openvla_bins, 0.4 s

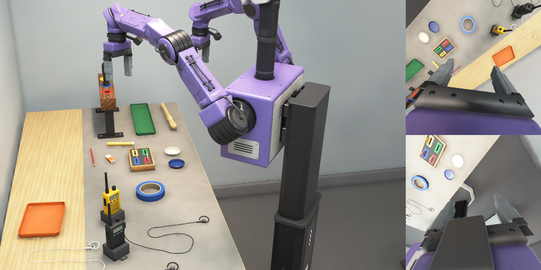R -13 -300 2242, -2 89 45, 45 -40 80, 94. L -303 -217 1943, -1 94 34, -59 27 -76, 86. Base. Camera 1161, 2 -89 -45

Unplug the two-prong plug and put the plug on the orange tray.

128 128 128 128 128 128 255 142 184 111 91 171 142 205 128 128 128
